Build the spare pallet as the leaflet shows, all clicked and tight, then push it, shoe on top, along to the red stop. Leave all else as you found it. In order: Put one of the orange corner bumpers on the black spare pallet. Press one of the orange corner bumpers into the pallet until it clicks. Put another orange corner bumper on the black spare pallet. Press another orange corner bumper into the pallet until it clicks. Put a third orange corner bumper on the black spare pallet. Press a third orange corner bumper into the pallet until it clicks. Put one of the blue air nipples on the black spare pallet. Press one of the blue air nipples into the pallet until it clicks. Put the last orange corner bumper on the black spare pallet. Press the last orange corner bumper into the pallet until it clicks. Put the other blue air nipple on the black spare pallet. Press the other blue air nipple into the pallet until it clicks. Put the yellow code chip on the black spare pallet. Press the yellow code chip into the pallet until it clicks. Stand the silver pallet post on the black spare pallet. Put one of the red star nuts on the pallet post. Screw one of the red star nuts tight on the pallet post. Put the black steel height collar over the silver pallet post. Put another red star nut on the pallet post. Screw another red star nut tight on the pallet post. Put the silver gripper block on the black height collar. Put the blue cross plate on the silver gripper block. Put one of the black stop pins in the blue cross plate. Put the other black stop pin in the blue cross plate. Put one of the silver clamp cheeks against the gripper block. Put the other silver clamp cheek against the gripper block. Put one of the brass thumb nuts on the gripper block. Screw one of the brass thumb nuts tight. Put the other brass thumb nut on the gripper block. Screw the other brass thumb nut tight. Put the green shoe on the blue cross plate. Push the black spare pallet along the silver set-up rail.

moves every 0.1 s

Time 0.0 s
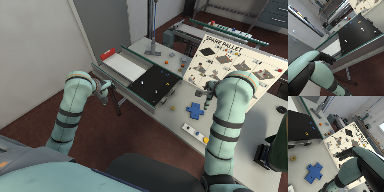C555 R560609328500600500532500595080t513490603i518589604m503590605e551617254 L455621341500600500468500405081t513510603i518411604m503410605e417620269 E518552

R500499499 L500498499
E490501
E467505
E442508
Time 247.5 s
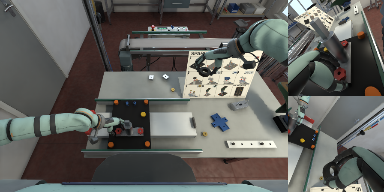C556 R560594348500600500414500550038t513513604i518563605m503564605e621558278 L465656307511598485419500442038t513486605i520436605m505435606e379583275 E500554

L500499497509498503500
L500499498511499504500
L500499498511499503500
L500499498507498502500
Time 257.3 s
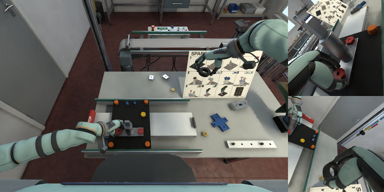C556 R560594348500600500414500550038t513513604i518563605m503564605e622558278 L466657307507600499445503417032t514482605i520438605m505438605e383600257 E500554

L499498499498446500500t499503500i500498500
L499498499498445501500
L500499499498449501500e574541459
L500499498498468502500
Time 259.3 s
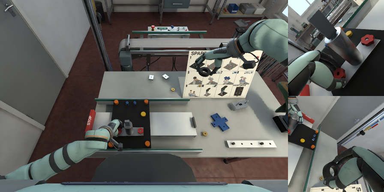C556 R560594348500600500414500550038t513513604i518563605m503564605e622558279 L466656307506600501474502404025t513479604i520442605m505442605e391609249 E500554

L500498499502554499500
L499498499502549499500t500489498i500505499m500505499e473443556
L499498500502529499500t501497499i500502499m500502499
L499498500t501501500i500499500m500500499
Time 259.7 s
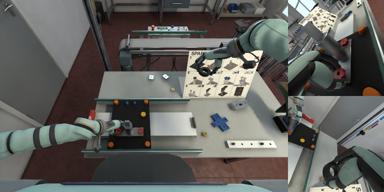C556 R560594348500600500414500550038t513513604i518563605m503564605e622558278 L465656307506600501422505438025t513480604i520442605m505442605e379589268 E500554

L499498499499500499500t499501500i499499500m500499500
L500498499499495499500t499501500i499498500m500498500
L501499499498478500500t499502500i500498500m500497500
L500499499497459500500t500504500i500496500m500496500
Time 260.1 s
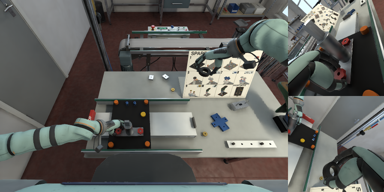C556 R560594348500600500414500550038t513513604i518563605m503564605e622558278 L465656307506600499430504429030t513482604i519440605m505440605e380593264 E500554

L500498499498450500500i500497500
L500498499498448500500t500502500m500497500
L500499499498448501500i500499500
L499499499498451501500e567539461
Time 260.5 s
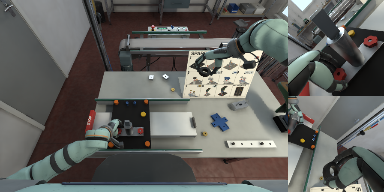C556 R560594348500600500414500550038t513513604i518563605m503564605e622558279 L465656307508600499499499400036t513485604i519437605m505436605e399616242 E500554

L499498499499469501500i501499500
hold
L499499499
hold
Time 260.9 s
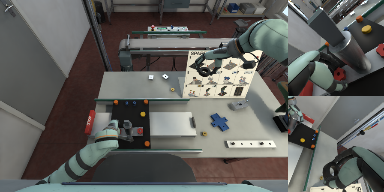C556 R560594348500600500414500550038t513513604i518563605m503564605e621558279 L465656307507600500526498403037t513485604i520436605m505436605e410621236 E500554

hold
hold
L500499499499487500500
L500499499498474500500t500497500i500503500m500503500
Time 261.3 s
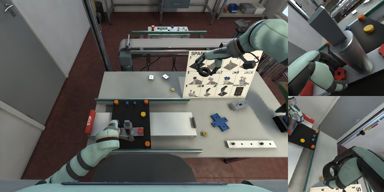C556 R560594348500600500414500550038t513513604i518563605m503564605e622558279 L465656307507600500534498406037t513485604i520436605m505436605e415622235 E500554

L500499499498470500500t500495500i500505500m500505500e551510486
L500499499498472501500i500505500m500505500
L500499499499484501500t500496500i500505500m500505500
L499499499500496500500t500501500i500505500m500505500
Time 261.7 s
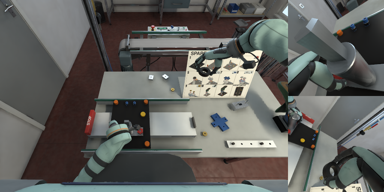C556 R560594348500600500414500550038t513513604i518563605m503564605e621558279 L465656307507600500565495424028t513481604i520440605m505440605e432625230 E500554

L498499499501502500500t500499500i500502500m500501500
L498499499501506500500t501493499i499503499m500503499
L499499499502524500500t501486497i499505499m500505498e458495511
L500499499503543500500t501485496i499506498m500506497
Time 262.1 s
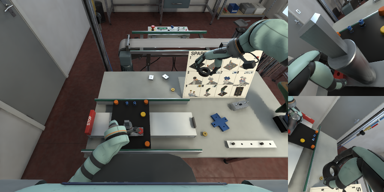C556 R560594348500600500414500550038t513513604i518563605m503564605e621558279 L465656307506600500551497414026t513480604i520442605m505442605e424624232 E500554

L499499499503552500500t500485496i499507498m500508497e414473535
L499499500503553499500i499508498
L499498500503553499500
L500498499503554499500e444445551
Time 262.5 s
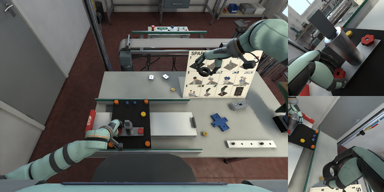C556 R560594348500600500414500550038t513513604i518563605m503564605e622558279 L466657307506600501484502401024t513479604i520443605m505443605e391609249 E500554

L500499499503554499500
L499498499502549499500t500489498i499505499m500506499
L499497500501529499500t501496500i500501500m500502500
L499498500t501501500i500499500m500500499
